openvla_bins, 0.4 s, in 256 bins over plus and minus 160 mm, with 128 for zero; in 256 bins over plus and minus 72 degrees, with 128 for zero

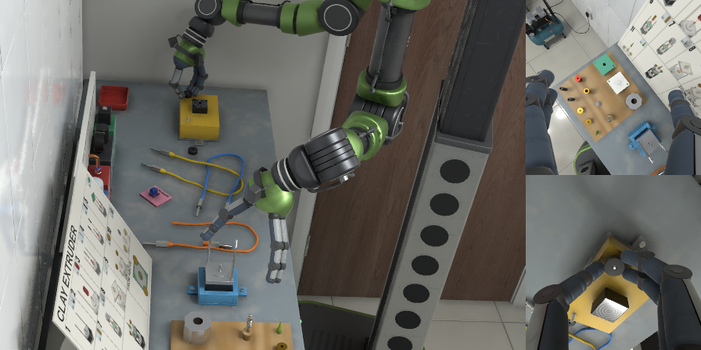R -201 -224 2273, -10 77 62, 72 -38 59, 19, tips 0 -19 145, 12 17 147, -12 17 147. L -38 135 1469, -43 89 12, -79 -44 43, 126, tips 0 75 145, 12 -74 147, -12 -74 147. Base. Camera 1281, 12 -79 -60

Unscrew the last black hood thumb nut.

128 128 128 131 107 113 0 128 157 107 128 105 115 128 106 115 128 128 128 128 128 128 255 128 128 128 128 128 128 128 128 128 128 128 128
